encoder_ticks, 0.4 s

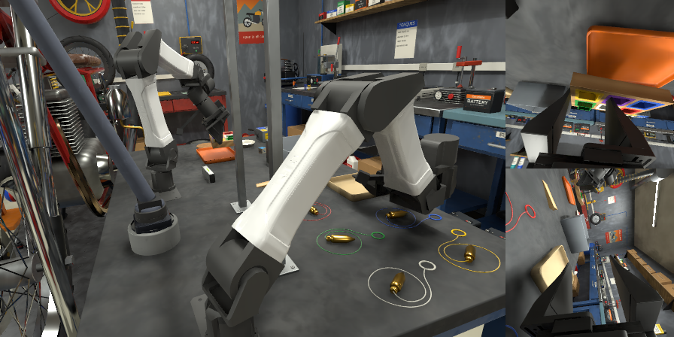R joints 8 47 103 -62 10 92, 477 -61 106, 3 100 0, 0 0 100, 66. L joints -45 -11 124 46 62 -52, 292 462 86, 55 -11 -83, 21 98 1, 60. Camera -23 -605 347, 36 87 -33, 91 -40 -6
2143,2583,3220,1348,2162,3092,66,1537,1928,3463,2568,2754,1454,60

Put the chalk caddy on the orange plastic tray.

2143,2583,3221,1348,2162,3092,66,1461,1980,3469,2518,2760,1458,50
